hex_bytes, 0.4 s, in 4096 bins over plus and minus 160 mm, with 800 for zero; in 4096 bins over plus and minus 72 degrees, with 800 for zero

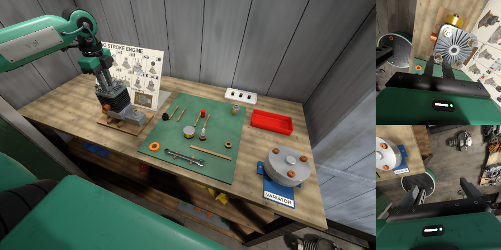R 520 294 82, 0 100 0, 93 0 -37, 110. L -312 321 518, 0 100 0, 22 0 98, 22. Base. Head 22 46. Camera 548, 0 73 69, 100 0 0

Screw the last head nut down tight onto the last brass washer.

8008008008008008000008077FF7FB7FE7FE6A7CD2800800800800800
